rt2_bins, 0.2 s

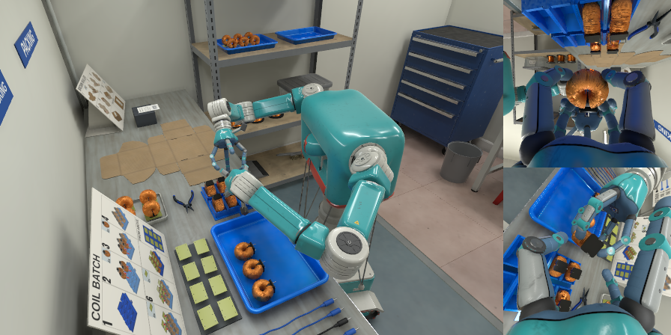R 462 92 999, -7 79 -61, 100 10 0, 75, tips 0 -44 123, 97 0 108, 0 45 123, -96 0 109. L 456 138 971, 9 -86 -51, 66 43 -61, 56, tips 0 36 123, 36 0 123, 0 -34 122, -34 0 123. Base. Camera 510 957 1604, -11 -81 -58, -99 15 -2

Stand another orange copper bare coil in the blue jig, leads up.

0 128 143 116 128 128 128 102 128 128 128 128 128 128 128 128 128 128 128 128 128 128 128 128 128 128 172 128 128 128 128 128 128 128 128 128 128 128 128 128 128 128
